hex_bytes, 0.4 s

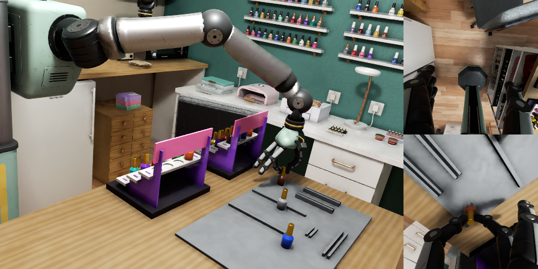R 338 473 1059, 1 100 0, -97 1 -24, 9, tips 0 -14 144, 23 90 139, 0 12 146, -23 89 140. L -233 239 1604, 0 100 0, 79 0 -61, 126, tips 0 76 145, 23 -74 147, 0 -74 147, -23 -74 147. Base. Camera 1397, 5 34 94, 99 -14 0

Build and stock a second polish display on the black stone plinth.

7FD7FD5F9800800800FFF8008008008007998358008008008007AB82E800800800800800800000800800800800800800800800800800800800800800800
